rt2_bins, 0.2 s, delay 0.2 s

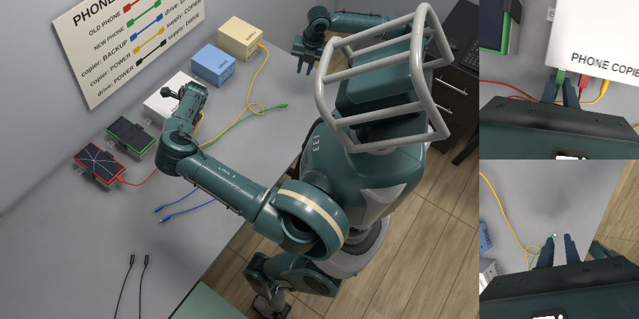R 353 -355 145, 1 1 -100, -92 -39 -1, 21. L 571 25 50, 31 1 -95, 2 -100 0, 15. Base. Camera -4 568 1122, 27 -44 -85, -80 -60 5

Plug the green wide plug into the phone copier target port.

0 128 128 128 128 128 128 207 127 128 129 128 128 128 254 128 128 128
